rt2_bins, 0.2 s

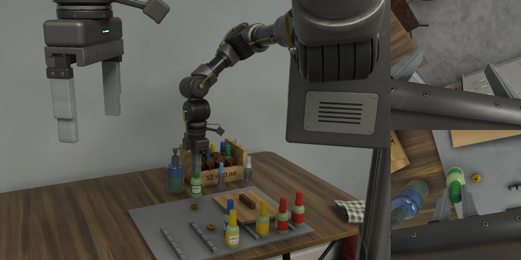R 433 -412 883, 0 0 -100, -60 80 0, 19. L 368 445 1300, 0 0 -100, 0 100 0, 110. Base. Camera 127 914 1441, 22 -93 -29, -97 -23 0

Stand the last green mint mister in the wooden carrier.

0 129 121 161 128 128 128 225 128 128 128 128 128 128 0 128 128 128
